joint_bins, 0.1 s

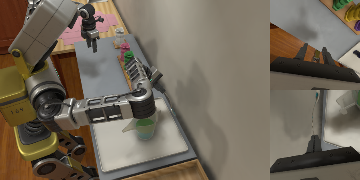R joints 104 30 -109 104 -122 81 -9, 544 -142 1003, 60 -24 -76, -79 -7 -61, 1. L joints 131 66 -118 123 109 -91 -118, 349 270 1054, 0 1 -100, 16 -99 -1, 50. Torso joints 417. Base. Camera 45 -815 1806, 33 63 -70, 89 -46 1

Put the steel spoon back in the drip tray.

119 126 126 125 119 127 132 0 127 128 128 128 127 129 128 115 129 128 128 128
